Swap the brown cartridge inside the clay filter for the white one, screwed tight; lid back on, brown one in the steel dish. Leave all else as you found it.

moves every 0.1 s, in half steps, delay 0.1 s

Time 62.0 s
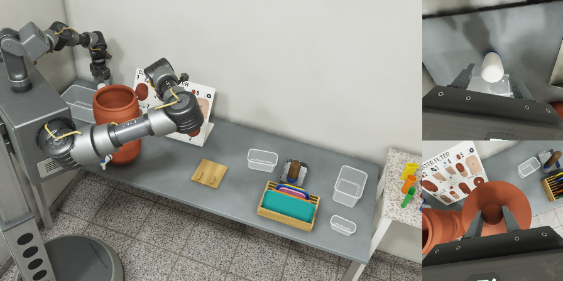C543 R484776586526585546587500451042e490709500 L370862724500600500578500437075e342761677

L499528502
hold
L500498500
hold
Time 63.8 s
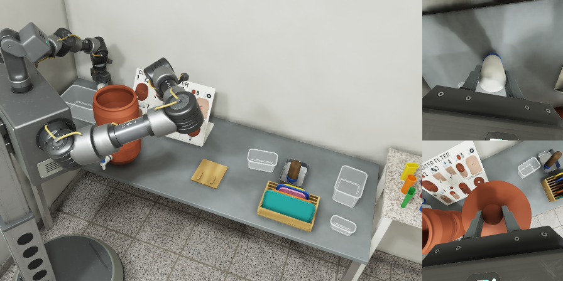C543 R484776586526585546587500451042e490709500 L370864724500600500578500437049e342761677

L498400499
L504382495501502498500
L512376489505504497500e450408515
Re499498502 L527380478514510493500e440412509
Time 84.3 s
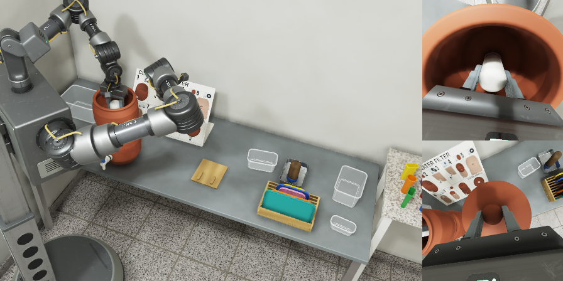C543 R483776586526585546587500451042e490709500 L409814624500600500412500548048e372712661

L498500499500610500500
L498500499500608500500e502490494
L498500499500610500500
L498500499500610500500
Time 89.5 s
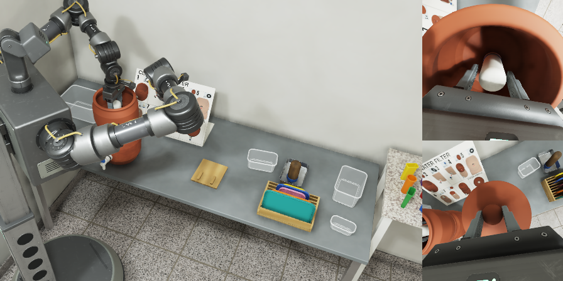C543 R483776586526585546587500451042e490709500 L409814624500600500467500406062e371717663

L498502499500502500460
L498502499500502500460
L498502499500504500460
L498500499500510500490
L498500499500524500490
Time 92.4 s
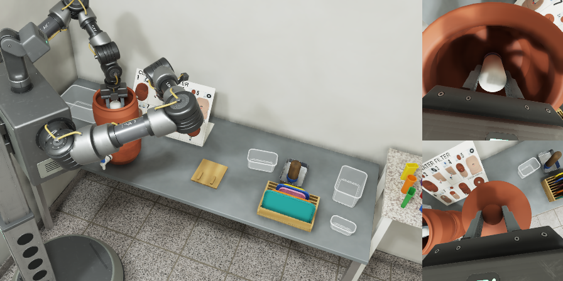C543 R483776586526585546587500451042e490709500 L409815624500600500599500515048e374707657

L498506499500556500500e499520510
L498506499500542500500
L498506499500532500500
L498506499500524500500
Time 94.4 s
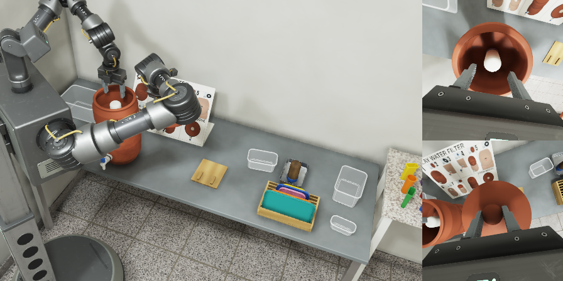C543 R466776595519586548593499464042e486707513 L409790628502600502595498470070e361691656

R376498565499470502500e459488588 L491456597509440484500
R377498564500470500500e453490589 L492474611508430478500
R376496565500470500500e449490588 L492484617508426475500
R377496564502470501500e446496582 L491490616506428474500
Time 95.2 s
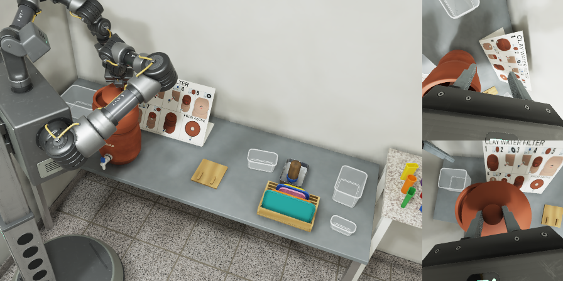C543 R416777622497585552600500506042e465706548 L406781674527594522571466561070e331698671

R448518527503486500500 L495492593496444471500
R478526510 L497494568497458476500
R497528497 L499494541499474486500
R502524494 L501496517
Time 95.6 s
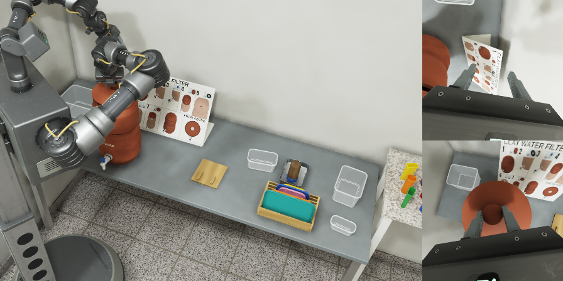C543 R409781626494585553599499512042e461709553 L405780689534590529543458580070e323703674

R501518496 L502498501501498498500
R501518498
R500514500
hold
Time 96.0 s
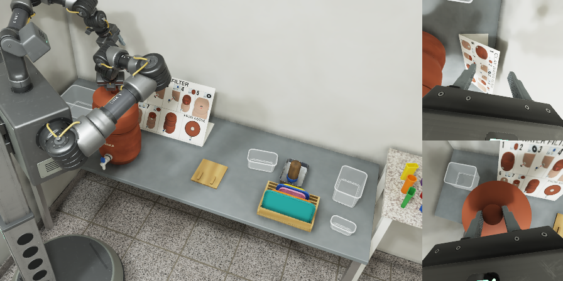C543 R409786625494585553599499512042e461712554 L405780690535589530541457581070e322704674

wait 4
L501500498
hold
hold
hold
R501504498500500500534
hold
hold
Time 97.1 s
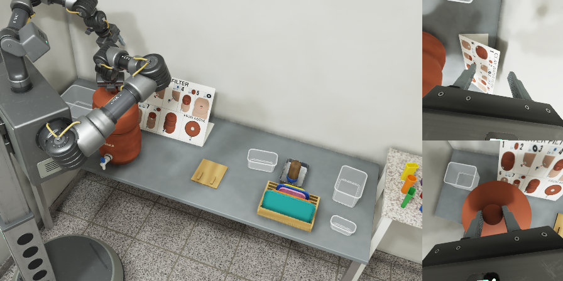C543 R409786626494585553599500512042e462713554 L405780690535589530541457581070e322704674

hold
hold
R498498499
R499486492
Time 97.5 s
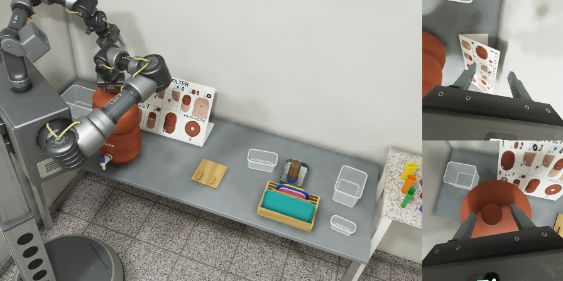C543 R410787625494585553599500512076e462713555 L405780690535589530541457581070e322704674

R501464480
R504438464
R506418450
R507416446
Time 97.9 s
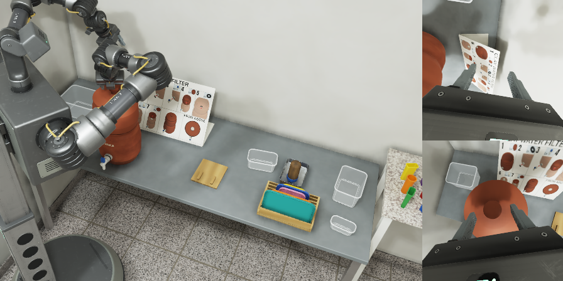C543 R410778620494585553599500512076e464705549 L405780690535589530541457581070e322704674

R505430454
R503454471
R502480488
hold
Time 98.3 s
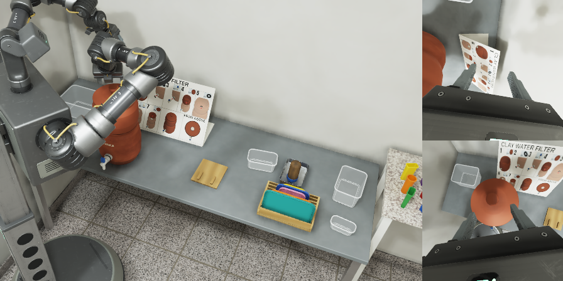C543 R411766612494585553599499512076e465698543 L405780690535589530541457581070e322704674

hold
hold
hold
hold
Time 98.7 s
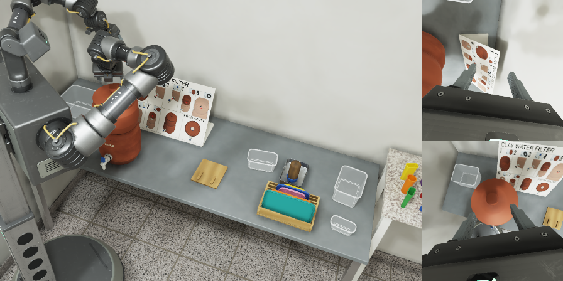C543 R411765612494585553599500512076e465697542 L405780690535589530541457581070e322704674

hold
hold
hold
hold
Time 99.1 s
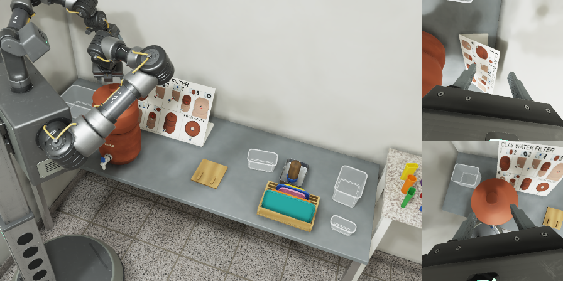C543 R411765612494585553599500512076e465697542 L405780690535589530541457581070e322704674

hold
hold
hold
hold
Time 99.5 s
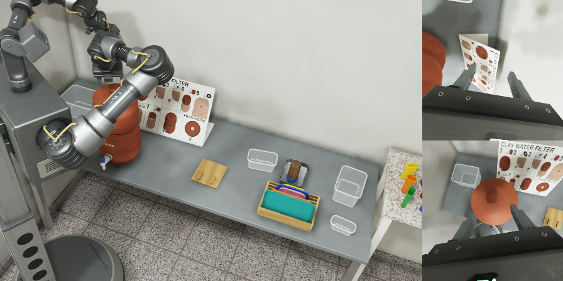C543 R411765612494585553599500512076e465697542 L405780690535589530541457581070e322704674

hold
hold
hold
hold
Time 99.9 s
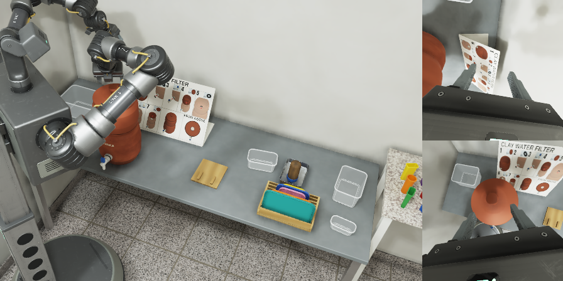C543 R411765612494585553599500512076e465697542 L405780690535589530541457581070e322704674

done
